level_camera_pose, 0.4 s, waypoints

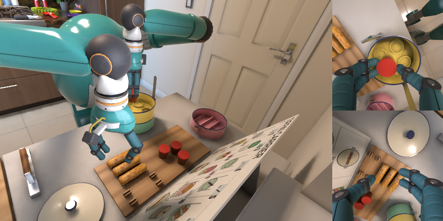R -81 338 280, 0 100 -1, -97 0 23, 45, tips 0 -32 145, 12 30 147, -12 30 146. L -83 317 555, 0 100 -1, -17 1 99, 32, tips 0 24 145, 12 -25 146, -12 -24 146. Camera 1283, 7 57 82, 99 -12 0
R480585320500600499403500523045t500500500i500500500m500500500 L479579389500600499483501599032t500500500i500500500m500500500

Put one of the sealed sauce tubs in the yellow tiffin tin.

R480585320500600499403500523046i500501500m500501500 L477582394500600500487500599017t500492498i500506499m500505498
